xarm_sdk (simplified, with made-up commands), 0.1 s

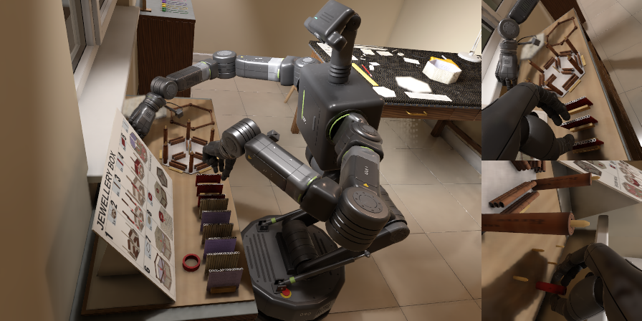R 704 -95 51, 69 0 -72, 0 100 0, 18, tips 15 30 124, 24 63 125, 6 64 125, -10 40 66, -21 39 60. L 419 174 137, 0 0 -100, -26 97 0, 20, tips 15 -29 124, 23 -64 125, 6 -64 125, -10 -40 66, -22 -40 60. Base. Camera 585 922 775, -22 -76 -61, -98 17 14
right.set_servo_cartesian([703.6, -94.5, 51.3, 179.6, 43.9, 179.7])
right.set_gripper_position(162)
right.move_thumb(15.0, 30.1, 123.9)
right.move_index(23.8, 63.2, 125.2)
right.move_middle(6.2, 63.5, 125.2)
right.move_ring(-9.5, 40.2, 66.3)
right.move_little(-21.3, 39.1, 59.7)
left.set_servo_cartesian([419.3, 173.6, 136.8, -180.0, 0.0, -164.8])
left.set_gripper_position(173)
left.move_thumb(15.1, -29.5, 124.0)
left.move_index(23.3, -63.8, 124.9)
left.move_middle(5.8, -64.3, 124.9)
left.move_ring(-9.9, -40.2, 65.6)
left.move_little(-21.6, -39.6, 59.6)
base.move(0.0, 0.0, 0.0)

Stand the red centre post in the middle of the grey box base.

right.set_servo_cartesian([707.9, -94.1, 47.5, 179.6, 44.1, 179.7])
right.set_gripper_position(126)
right.move_thumb(15.0, 34.1, 122.9)
right.move_index(23.8, 61.2, 124.2)
right.move_middle(6.2, 61.5, 124.2)
right.move_ring(-9.5, 40.2, 64.3)
right.move_little(-21.4, 39.1, 57.7)
left.set_servo_cartesian([418.8, 173.5, 137.1, -179.9, 0.0, -164.8])
left.set_gripper_position(172)
left.move_thumb(15.2, -29.2, 124.0)
left.move_index(23.3, -64.0, 125.0)
left.move_middle(5.8, -64.4, 125.0)
left.move_ring(-9.9, -40.2, 65.4)
left.move_little(-21.4, -39.6, 59.2)
base.move(0.0, 0.1, 0.0)
